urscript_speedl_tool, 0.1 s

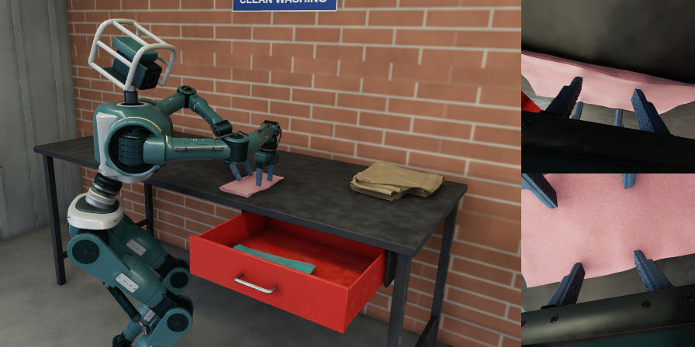R 30 548 1724, -8 100 5, 55 0 84, 71. L -50 545 1776, 44 85 -29, 55 0 84, 71. Base. Camera 1377, 1 29 96, 100 -3 0

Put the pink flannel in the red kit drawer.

speedl(in_tool([-0.001, 0.003, 0.039, 0.00, 0.00, 0.00]), a=5) # right
rq_move(91) # right
speedl(in_tool([0.023, 0.003, 0.032, 0.00, 0.00, 0.00]), a=5) # left
rq_move(91) # left
set_base([0.000, 0.000, 0.00])
